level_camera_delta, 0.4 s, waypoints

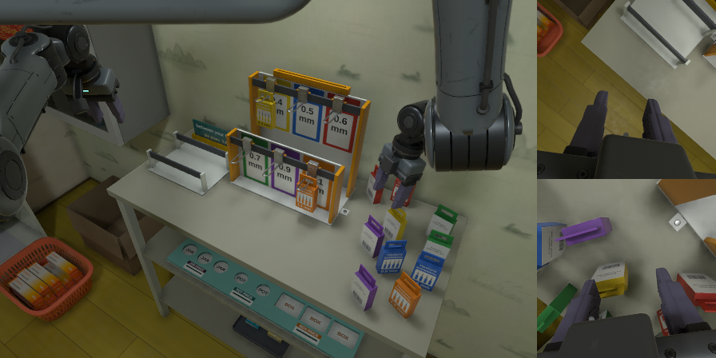R 289 619 663, -13 99 -6, -40 0 91, 63. L -366 431 729, 1 94 34, 100 0 -2, 40. Base. Camera 753, -1 65 76, 100 1 0

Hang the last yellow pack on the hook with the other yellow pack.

R533500480500510500500 L500500500 B500500500
